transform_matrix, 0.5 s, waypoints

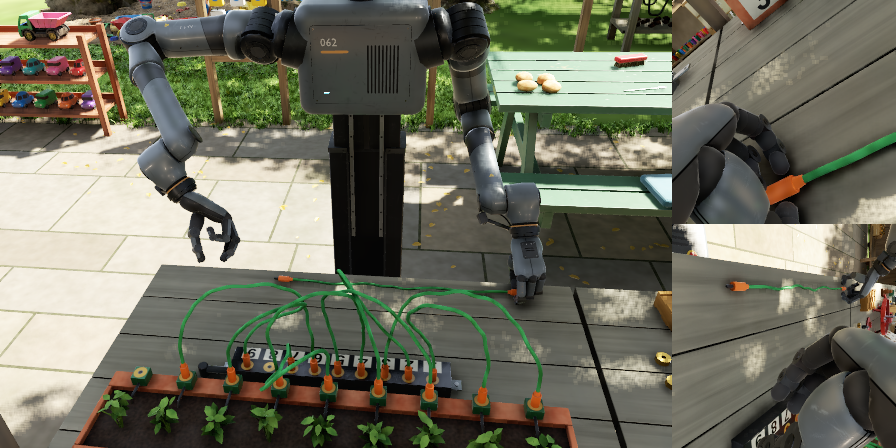R 411 -300 161, 63 8 -77, -37 91 -20, 30, tips 17 24 124, 26 70 125, 6 70 125, -13 40 67. L 317 367 -1, 0 0 -100, -99 -16 0, 12, tips 18 -26 108, 26 -66 109, 6 -44 75, -13 -40 67. Base. Camera 1343 85 879, -82 -10 -56, -10 99 -4
right matrix: -0.686 -0.366 0.629 0.411 -0.411 0.908 0.081 -0.300 -0.601 -0.203 -0.773 0.161; gripper: 0.030; thumb: 0.017 0.024 0.124; index: 0.026 0.070 0.125; middle: 0.006 0.070 0.125; ring: -0.013 0.040 0.067
left matrix: 0.156 -0.988 -0.003 0.317 -0.988 -0.156 0.002 0.367 -0.003 0.003 -1.000 -0.001; gripper: 0.012; thumb: 0.018 -0.026 0.108; index: 0.026 -0.066 0.109; middle: 0.006 -0.044 0.075; ring: -0.013 -0.040 0.067
base: 0.000 0.000 0.000

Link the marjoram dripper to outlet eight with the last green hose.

right matrix: -0.686 -0.366 0.629 0.411 -0.410 0.908 0.081 -0.300 -0.601 -0.202 -0.773 0.161; index: 0.025 0.070 0.125; middle: 0.006 0.069 0.125; ring: -0.013 0.041 0.067
left matrix: 0.156 -0.988 -0.004 0.316 -0.988 -0.156 0.004 0.366 -0.004 0.003 -1.000 -0.003; gripper: 0.005; thumb: 0.017 -0.032 0.107; index: 0.026 -0.061 0.109
